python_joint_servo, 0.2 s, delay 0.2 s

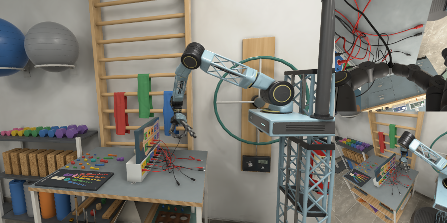R joints -3 61 -49 102 -117 -78 -59, 609 -221 994, -7 48 -87, -94 27 23, 4, tips 0 -16 158, 30 100 173, 0 12 161, -30 101 173. Torso joints 664. Camera 542 1211 1394, 10 -98 -15, -99 -10 -4
arm.servo_j([-0.045, 1.058, -0.855, 1.774, -2.039, -1.358, -1.022])
arm.gripper.move(0.004)
arm.move_thumb(0.000, -0.016, 0.158)
arm.move_index(0.030, 0.100, 0.173)
arm.move_middle(0.000, 0.012, 0.161)
arm.move_ring(-0.030, 0.101, 0.173)
torso.move(0.664)

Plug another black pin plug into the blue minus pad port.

arm.servo_j([0.002, 1.047, -0.858, 1.802, -1.813, -1.370, -0.618])
arm.gripper.move(0.000)
arm.move_thumb(0.000, -0.002, 0.149)
arm.move_index(0.030, 0.101, 0.173)
arm.move_middle(0.000, -0.010, 0.146)
arm.move_ring(-0.030, 0.101, 0.174)
